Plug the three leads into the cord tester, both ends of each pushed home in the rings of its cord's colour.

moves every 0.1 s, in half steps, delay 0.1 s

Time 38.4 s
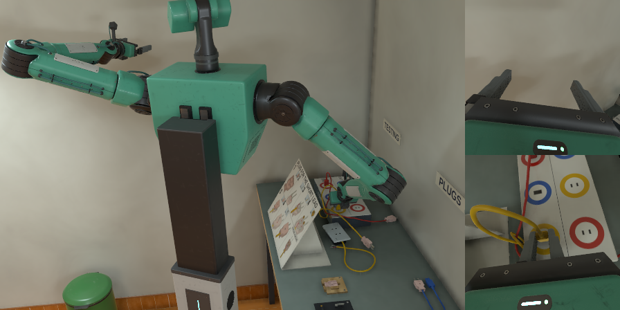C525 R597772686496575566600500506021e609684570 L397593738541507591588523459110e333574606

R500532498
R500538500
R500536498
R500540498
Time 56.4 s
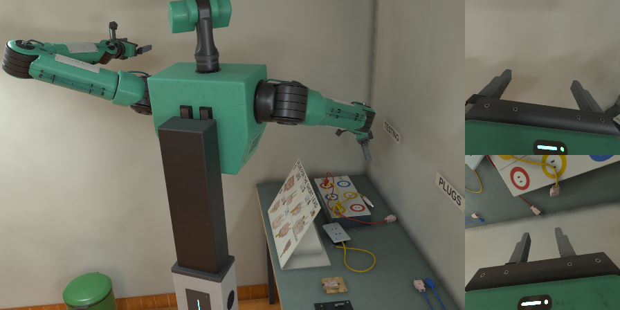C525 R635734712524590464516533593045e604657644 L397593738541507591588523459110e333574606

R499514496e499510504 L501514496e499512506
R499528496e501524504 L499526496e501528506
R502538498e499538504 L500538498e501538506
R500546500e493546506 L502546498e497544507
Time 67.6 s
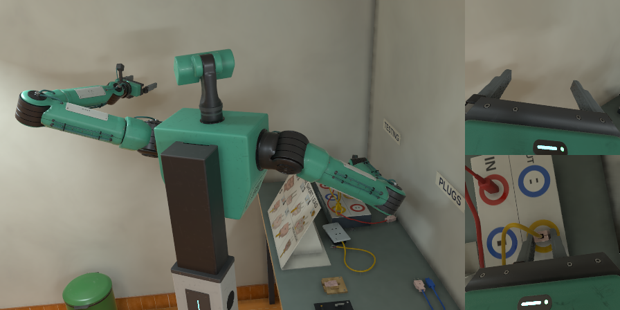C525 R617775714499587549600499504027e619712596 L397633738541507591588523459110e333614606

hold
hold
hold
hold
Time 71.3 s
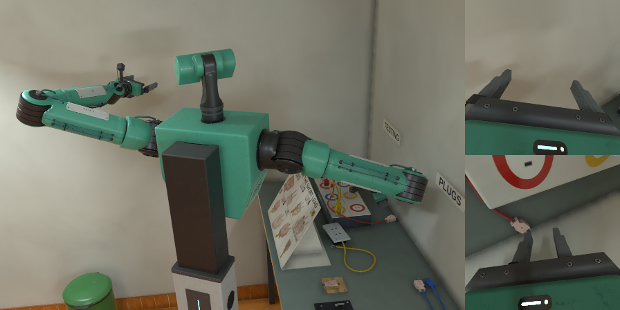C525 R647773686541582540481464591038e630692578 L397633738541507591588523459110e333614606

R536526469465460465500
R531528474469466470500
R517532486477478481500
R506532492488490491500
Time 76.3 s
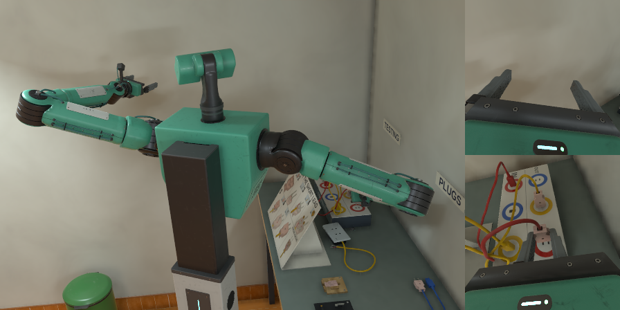C525 R618766686495560579600501506027e627691560 L397633738541507591588523459110e333614606

hold
R500502500
R500508500
R498510500
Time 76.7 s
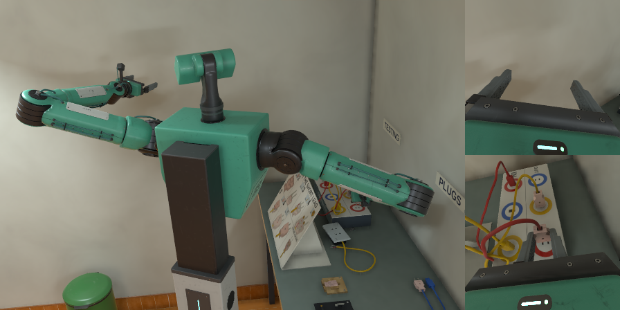C525 R618766686495561579600500506027e627692560 L397633738541507591588523459110e333614606

R498510498
R500508498
R500508498
R500508498
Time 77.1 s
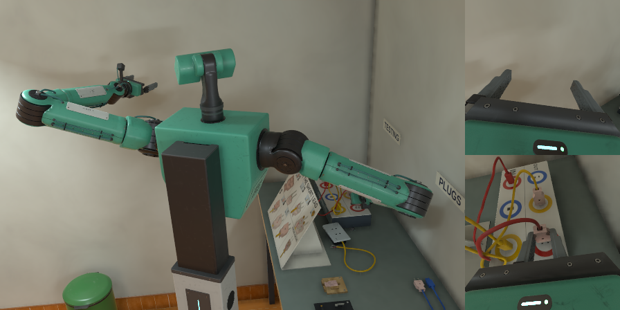C525 R618769687495561579600500506027e626693560 L397633738541507591588523459110e333614606

R500508498
hold
hold
hold
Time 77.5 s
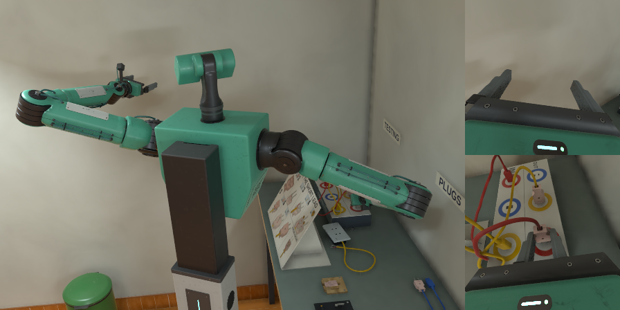C525 R618770687495560579600500506027e626694561 L397633738541507591588523459110e333614606

R500508498
R498516498
R498522498
R498526498
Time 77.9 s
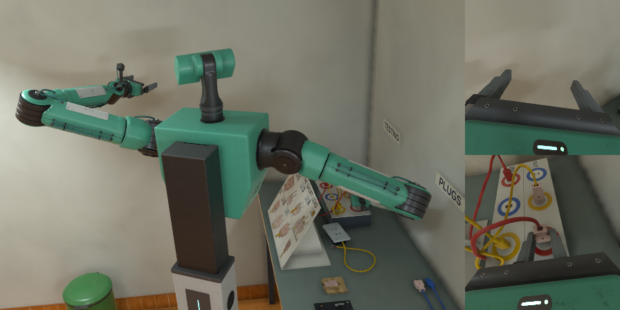C525 R618772687495560580600500506027e626695561 L397633738541507591588523459110e333613606

R498530498
R498536498
R500538498
R498536498
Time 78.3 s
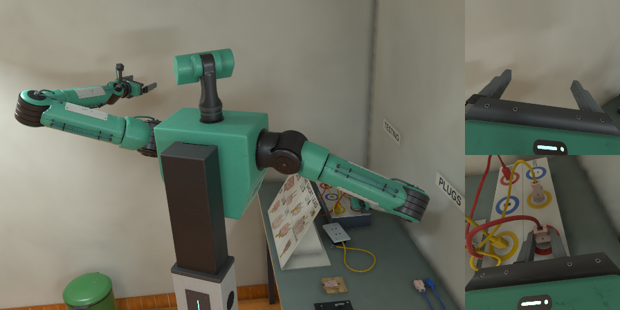C525 R618773687496559581600500506027e625697561 L397633737541507591588523459110e333613606

R498538498
R498536498
R498524498
R498512498
R498504498
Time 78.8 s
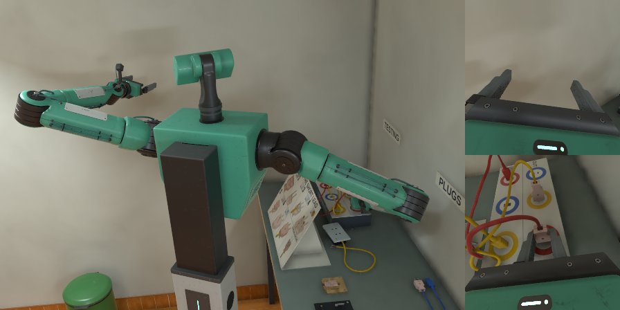C525 R618773687496558581600500506027e625697561 L396633737541507591588523459110e333614606

R498498498
R498496498
hold
hold
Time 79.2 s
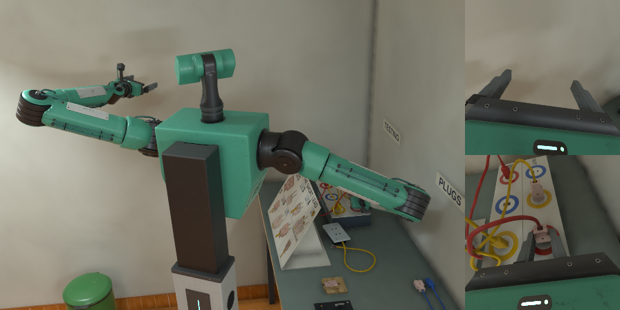C525 R618773687496560580600500506027e625697561 L397633738541507591588523459110e333614606

hold
R498496498500500500513
hold
hold
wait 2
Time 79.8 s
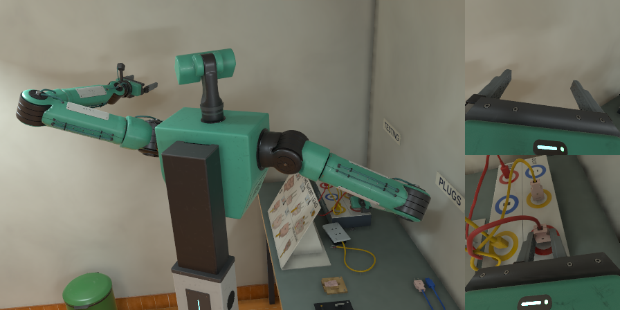C525 R618773687496560580600500506027e625697561 L397633738541507591588523459110e333614606

hold
R499498496
R501492485
R502482471
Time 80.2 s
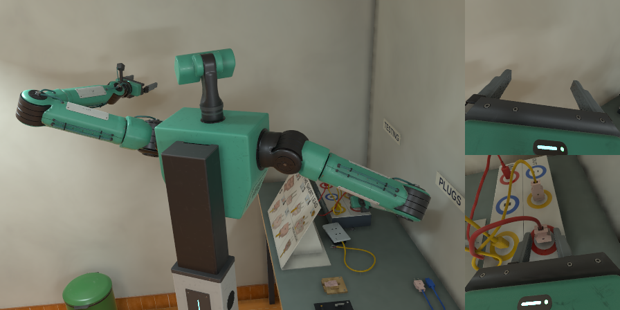C525 R618773687496560580600500506040e625696561 L397633738541507591588523459110e333614606

R504474454500502500500
R505470441498504502500
R508476437498512511500e502452454
R513482438496520517500
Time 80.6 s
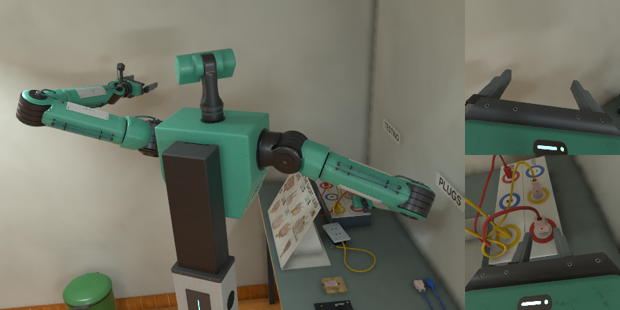C525 R619768678497561579600500504040e626689553 L397633738541507591588523459110e333614606

R513488438495526522500
R514494444494536526500
R515500447493544532500
R517502449494550536500
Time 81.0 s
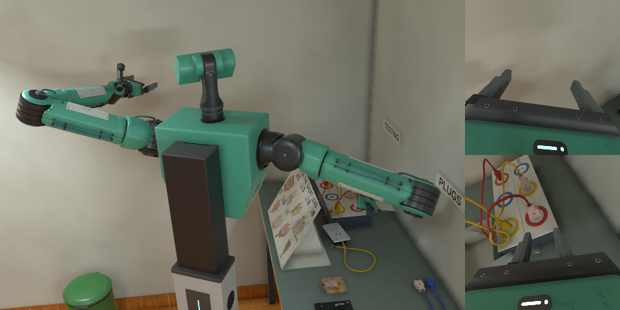C525 R622765665502564577597516484040e624683543 L397633738541507591588523459110e333614606

R519506447495556540500
R520508444495560542500
R520506442496562544500
R518506445497562542500
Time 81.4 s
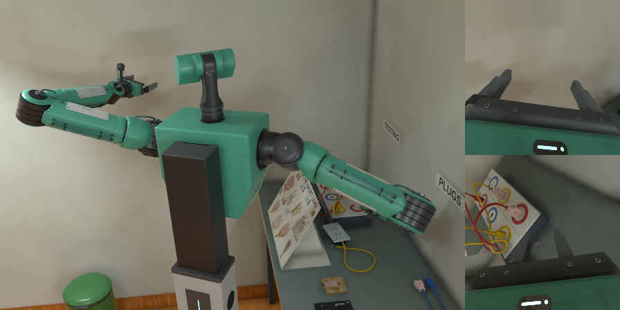C525 R626767654513569571574541447040e616688531 L397633738541507591588523459110e333614606

R518508445499564539500
R520508444503564538500
R518508445503564538500
R518508443505564538500e426556472
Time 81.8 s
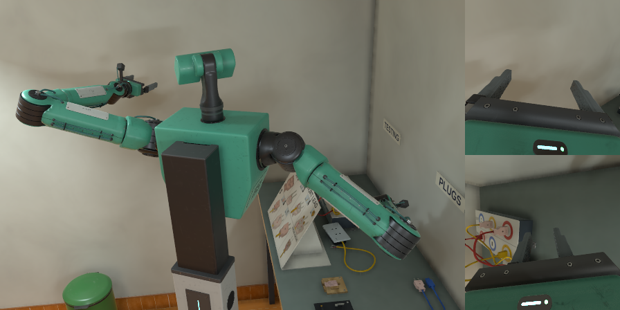C525 R630768642522575562527557422040e600700520 L397633738541507591588523459110e333613606

R518508443506566536500e425554476
R519508438510564537500
R520506434517560537500
R520508424523552540500
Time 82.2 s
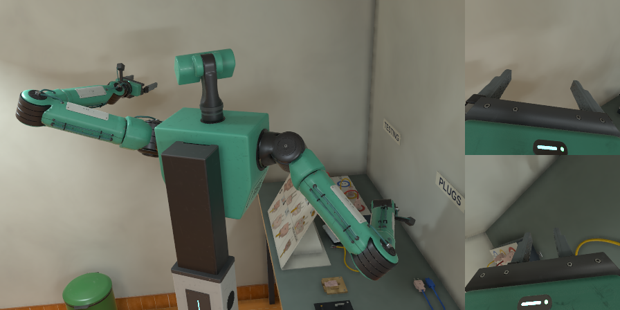C525 R634770629528579554472560426040e584712515 L397633738541507591588523459110e333614606

R520508416532544540500
R523508411534538541500
R523506411534532543500e445488467
R521506411535530547500e446502479
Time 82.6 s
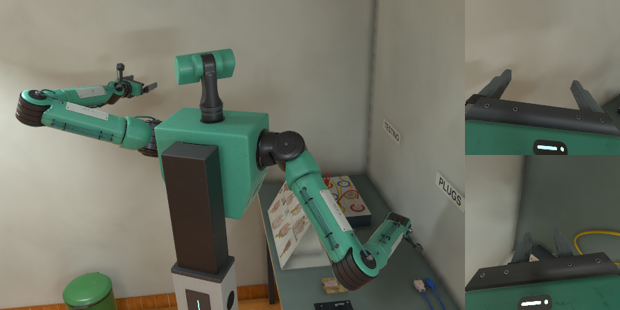C525 R638772611524576561431558455040e570711506 L397633738541507591588523459110e333614606

R517504412534528552500e455510492
R517504412529526557500
R516506416528524559500
R515514423523520554500
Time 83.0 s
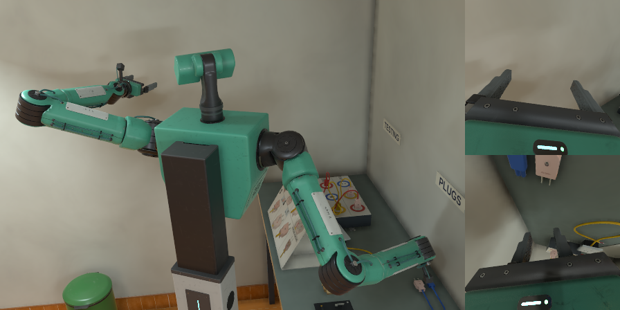C525 R642773592511566574407533485040e561712503 L397633737541507591588523459110e333613606

R514526433516514544500
R512532452509508529500
R507534470504504516500
R503526485
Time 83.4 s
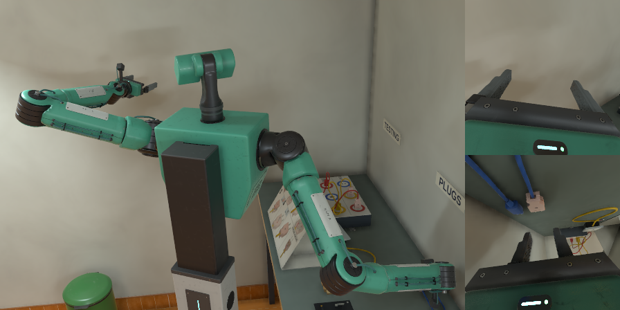C525 R645778577500557582400502498040e562715506 L397633737541507591588523459110e333614606

R499514494
hold
hold
hold
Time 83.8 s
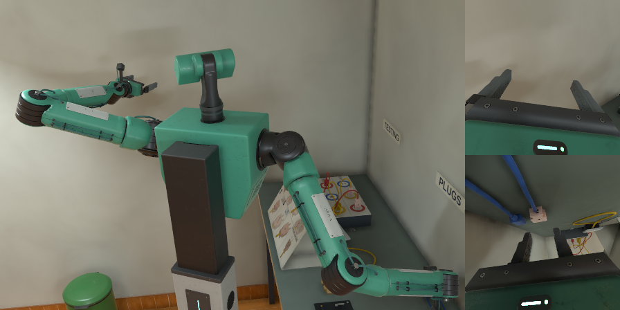C525 R645782575499557582400500499040e563716507 L397633737541507591588523459110e333613606

hold
hold
R500500502
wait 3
R500512502500498500493
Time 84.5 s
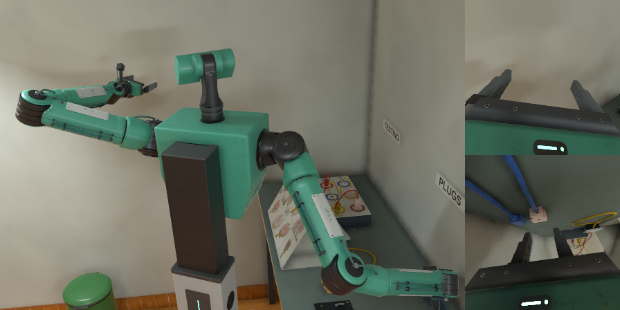C525 R646782575499557582400500499040e563716507 L397633737541507591588523459110e333613606

R503526503
R503534503498498498500
R500534502
R500528500
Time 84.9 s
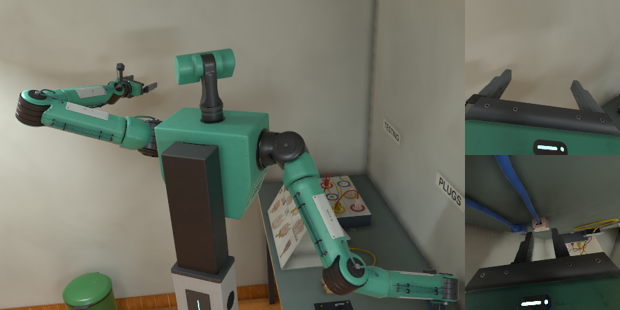C525 R646788575498558582400500497033e565718509 L397633737541507591588523459110e333613606

R500520500
hold
hold
hold
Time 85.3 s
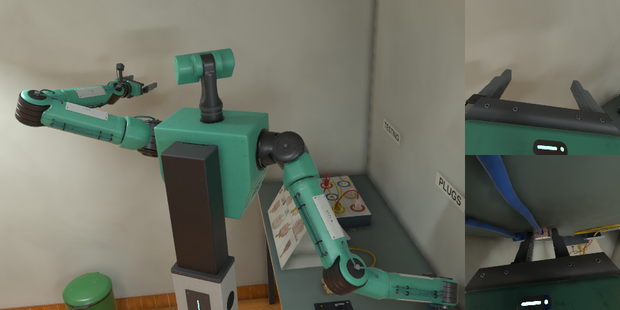C525 R646790575498558582400500498032e565720511 L397633737541507591588523459110e333613606

R500506500500500500467
hold
hold
hold
R500502502
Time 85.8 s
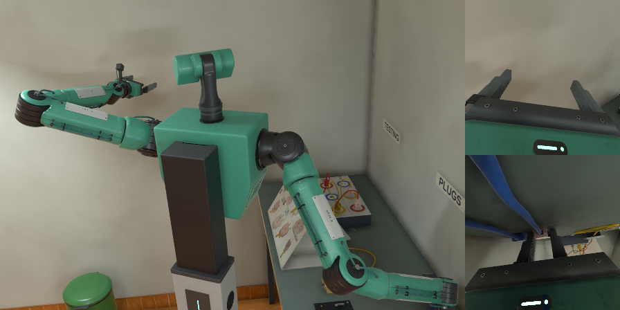C525 R646790575498557582400500497027e565720512 L397633738541507591588523459110e333614606

R497484505
R491462514499498496500
R484438530497492488500
R478424548497484478500
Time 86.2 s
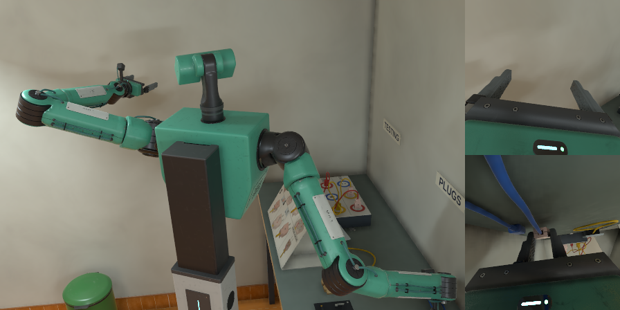C525 R645785577498558581400502496027e564719509 L397632737541507591588523459110e333613606

R474432574496474466500e496478480
R472448594496466456500e507490494
R475460608496464454500e518500506
R476466612496464454500e530504514
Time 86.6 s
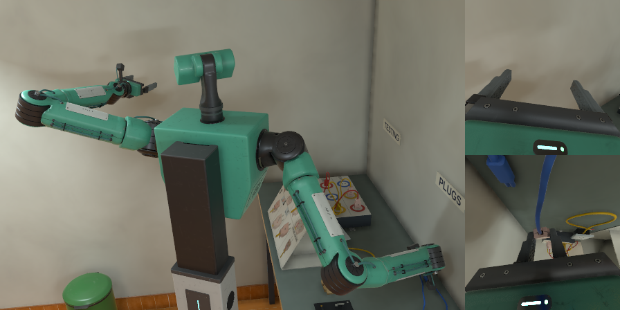C525 R639772594498561579407528476027e563714506 L397633737541507591588523459110e333614606

R476466612496464456500
R473462609496462456500
R475456606496462456500
R474452604496462456500
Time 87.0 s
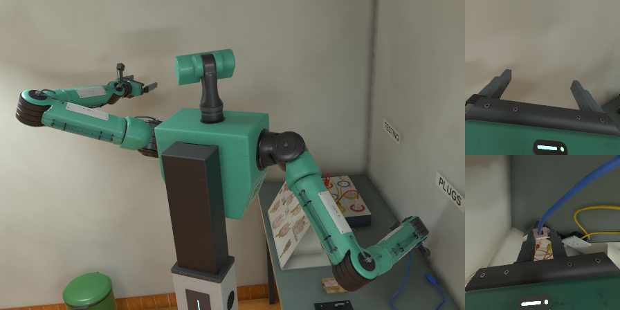C525 R634765618498565576432555451027e571715509 L397633738541507591588523459110e333614606

R474448600495462458500
R474444600495462458500
R474444602497460458500
R476448602497460458500
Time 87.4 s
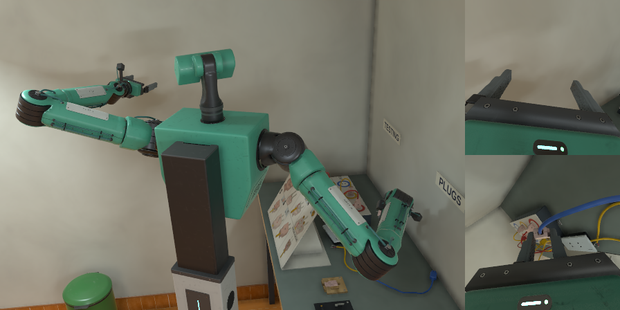C525 R629753641498568573469569434027e587712516 L397633738541507591588523459110e333614606

R476452604495460460500
R478458603495460460500
R480464601496462464500
R482472592497464468500e581450586
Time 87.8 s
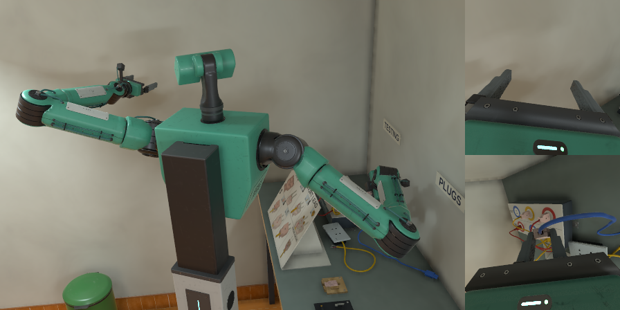C525 R624744664498572570511569429027e607706532 L397633738541507591588523459110e333614606

R485476586497466468500e563466586
R486478581497468470500e524526589
R484480584498468472500e491580596
R478486593497464470500e483586615
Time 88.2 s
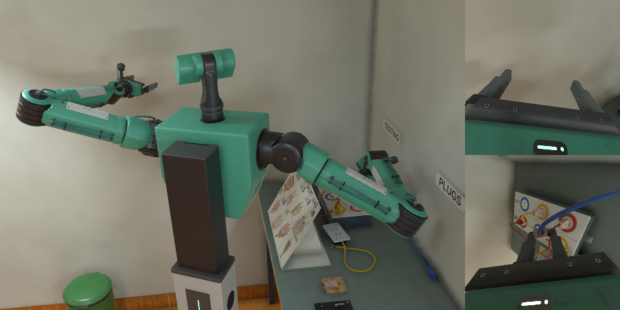C525 R621739683498574567544561434027e619702551 L397633738541507591588523459110e333613606

R472490605496458464500e491556625
R468496612495456462500
R466502610495456462500
R465508608498454464500
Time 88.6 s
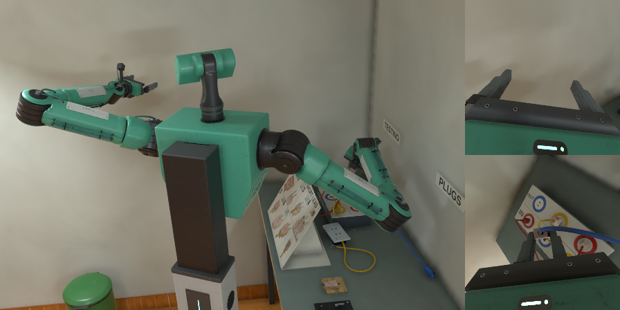C525 R615739706497578563576543451027e617715577 L397633738541507591588523459110e333613606

R469514608498454464500
R484526602495452462500
R499540597495450462500
R516562578497456468500
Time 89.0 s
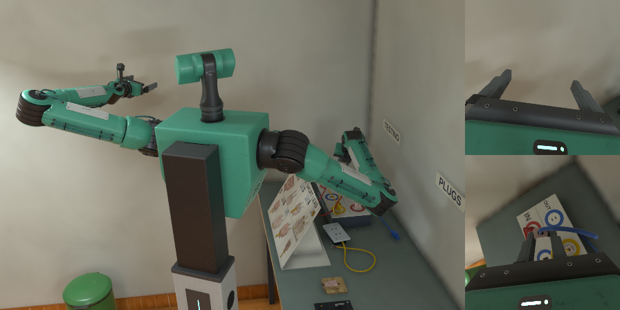C525 R610743729497581559597517482027e614716602 L397633738541507591588523459110e333614606

R527584557498464474500
R526582533500478484500
R518570514501490494500
R511554502502498498500
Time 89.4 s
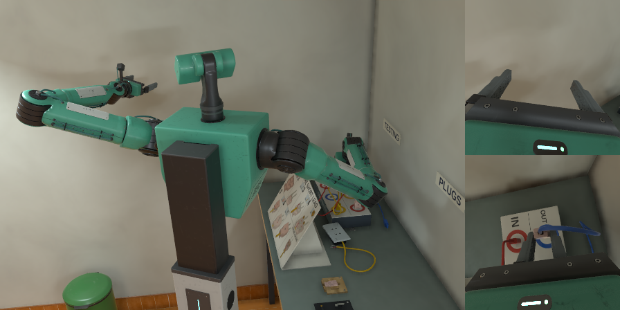C525 R615760741497582557600500505027e610716616 L397633738541507591588523459110e333614606

R506542499
R502526498
hold
hold
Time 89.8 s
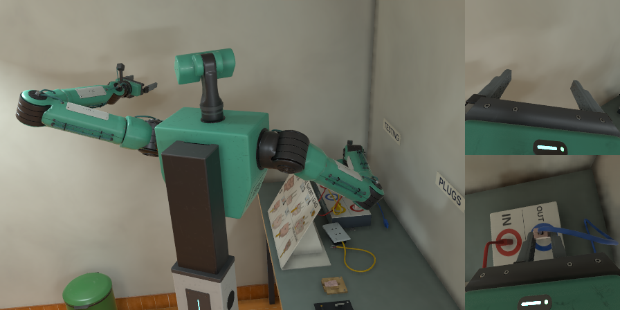C525 R616768741497582557600500505027e607718617 L397633738541507591588523459110e333614606

hold
R502498498
hold
R499500496
R497504497
R497508497
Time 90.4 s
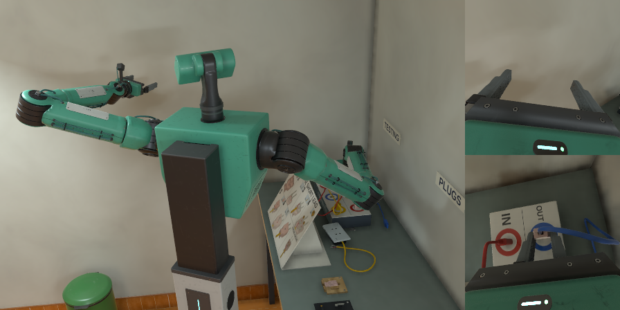C525 R616768741497582557600500505027e607719617 L397633738541507591588523459110e333614606

R499508496
R502506498
R502506498
R500506498
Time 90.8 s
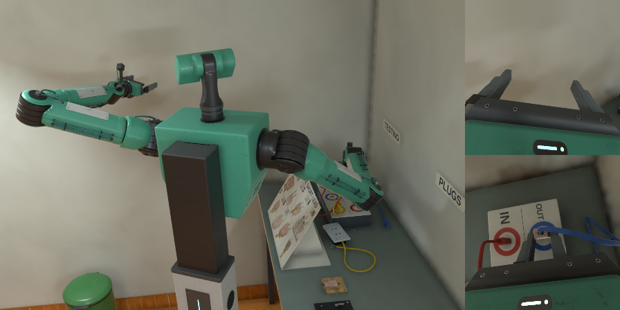C525 R616770741497582557600500505027e606719617 L397633738541507591588523459110e333614606

R500508498
R500506498
hold
hold
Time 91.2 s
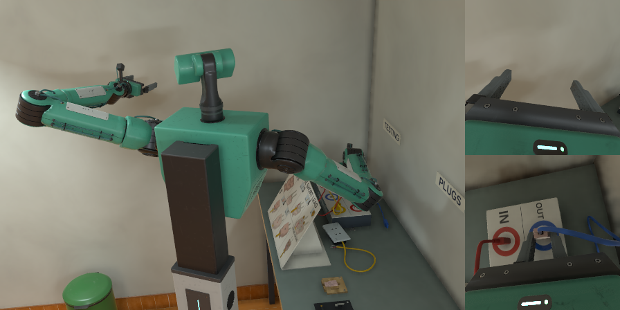C525 R615771741497582557600500505027e606720617 L397633738541507591588523459110e333614606

R502510498
R502518498
R502526498
R502534498
R502538498
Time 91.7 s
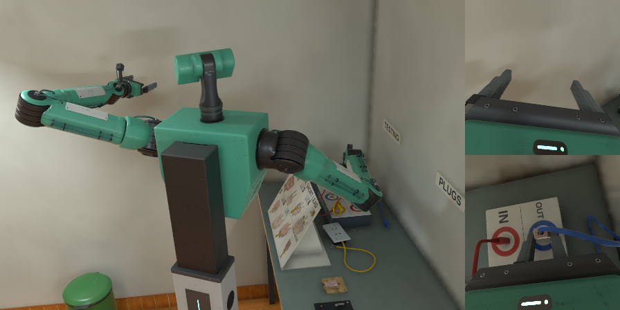C525 R615772741497581558600500505027e605720617 L397633737541507591588523459110e333614606

R502542498
R502548498
R502552498
hold
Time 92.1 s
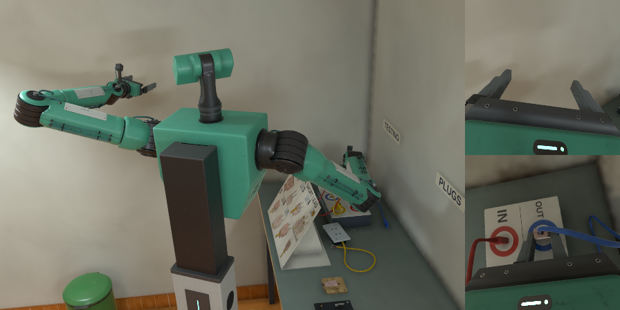C525 R615773741497580560600499506027e605721617 L396633737541506591588522459110e333613606

R502550498
R502534498
R502516498
R502506498
